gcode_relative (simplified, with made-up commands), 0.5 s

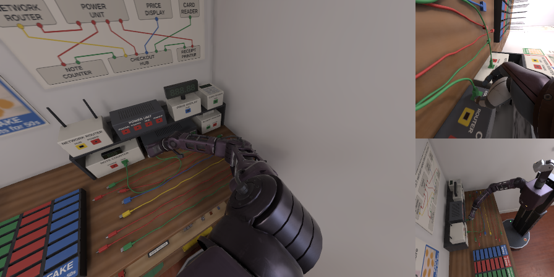R 602 -260 63, 68 -23 -70, 30 95 -2, 17, tips 13 19 104, 13 60 105, 6 36 58, -8 34 51, -18 33 47. Base. Head -52 45. Camera 102 -67 624, 43 -56 -71, -79 -61 0

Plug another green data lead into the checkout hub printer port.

G91 G1 X-80.8 Y-45.1 Z43.7 A0.1 B-0.3 C-18.7 S15.6
M100 (middle) 0.0 0.0 2.0
M100 (ring) 0.1 0.3 1.6
M100 (little) -0.5 0.2 2.2
